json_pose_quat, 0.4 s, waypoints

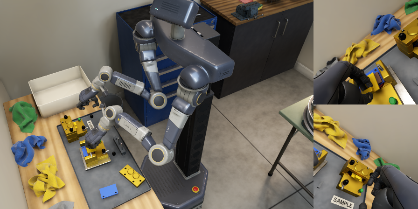R 439 -212 160, 2 -5 -100, 99 -15 3, 25, tips 16 19 107, 16 75 108, 6 43 74, -10 40 66, -21 39 60. L 489 -14 98, 3 -3 -100, -100 4 -3, 7, tips 15 -36 124, 24 -57 126, 6 -58 125, -10 -42 56, -22 -42 51. Base. Camera 638 915 1272, -34 -62 -71, -88 48 0
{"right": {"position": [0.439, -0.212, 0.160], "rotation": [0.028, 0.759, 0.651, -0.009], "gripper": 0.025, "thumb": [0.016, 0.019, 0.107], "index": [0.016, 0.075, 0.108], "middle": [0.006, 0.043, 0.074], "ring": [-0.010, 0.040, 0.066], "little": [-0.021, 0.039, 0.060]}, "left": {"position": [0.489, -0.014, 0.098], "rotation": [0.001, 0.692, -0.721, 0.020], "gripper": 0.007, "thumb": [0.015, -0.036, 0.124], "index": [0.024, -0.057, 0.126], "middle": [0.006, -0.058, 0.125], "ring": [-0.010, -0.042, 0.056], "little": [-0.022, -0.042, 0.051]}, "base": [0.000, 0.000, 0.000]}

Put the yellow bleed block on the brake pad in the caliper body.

{"right": {"position": [0.440, -0.212, 0.160], "gripper": 0.024, "thumb": [0.017, 0.020, 0.107]}, "left": {"position": [0.489, -0.014, 0.092], "gripper": 0.000, "thumb": [0.016, -0.044, 0.122], "index": [0.023, -0.052, 0.124], "middle": [0.006, -0.055, 0.123], "little": [-0.021, -0.042, 0.051]}, "base": [0.000, 0.000, 0.001]}
